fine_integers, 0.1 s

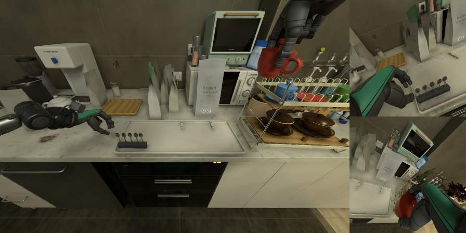R 441 -234 422, 6 -2 -100, 92 -38 6, 54, tips 14 10 124, 23 79 125, 6 79 125, -10 43 56, -22 42 51. L 511 285 134, 13 -34 -93, -99 -3 -12, 21, tips 15 -29 125, 24 -65 126, 6 -65 125, -10 -41 66, -21 -39 60. Base. Head 0 30. Camera 138 0 470, 81 0 -59, 0 -100 0
44082,-23444,42185,25713,17173,538,5353,1391,1026,12434,2340,7888,12499,614,7871,12517,-977,4259,5593,-2200,4186,5122,51084,28471,13376,20969,-20721,5007,2083,1458,-2901,12475,2386,-6484,12552,623,-6486,12526,-982,-4064,6628,-2122,-3906,5982,0,0,0,9,5193

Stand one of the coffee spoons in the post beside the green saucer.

44084,-23450,42222,25715,17173,536,3870,1591,3326,12134,2243,6856,12349,594,6612,12228,-984,4276,5563,-2135,4108,5203,51604,27075,11440,21064,-20628,5005,2045,1537,-2941,12404,2384,-6492,12551,621,-6494,12524,-918,-4017,6593,-2089,-3900,6034,1,16,0,18,5205
